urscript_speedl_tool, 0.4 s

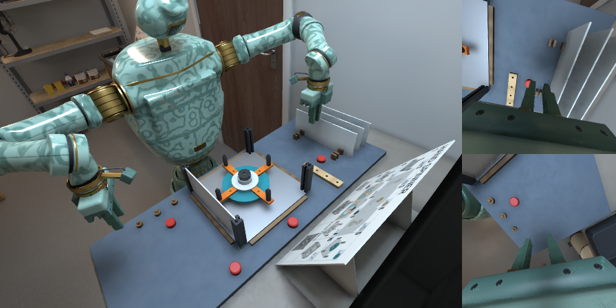R -339 453 332, 0 100 0, 31 0 -95, 30. L 234 488 719, 0 100 -1, 79 1 61, 15. Base. Camera 1452, -9 65 76, 99 13 0

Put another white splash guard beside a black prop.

speedl(in_tool([0.000, 0.000, 0.000, 0.00, 0.00, 0.00]), a=5) # right
rq_move(185) # right
speedl(in_tool([-0.004, 0.126, 0.014, 0.00, 0.00, 0.00]), a=5) # left
rq_move(220) # left
set_base([0.000, 0.000, 0.000])
